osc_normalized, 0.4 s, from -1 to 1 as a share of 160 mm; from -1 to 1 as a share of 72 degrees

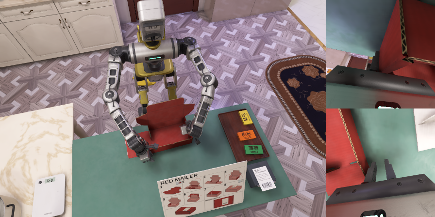R 635 -108 821, 14 33 -93, 99 5 17, 24. L 464 133 811, -57 -6 -82, 10 -99 0, 9. Base. Camera 996 -61 1960, -51 5 -86, 15 99 -3

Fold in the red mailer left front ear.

[-0.089, -0.205, -0.009, 0.107, 0.064, 0.019, -0.27, 0.000, 0.000, 0.000, 0.000, 0.000, 0.000, 1.00, 0.000, 0.000, 0.000]
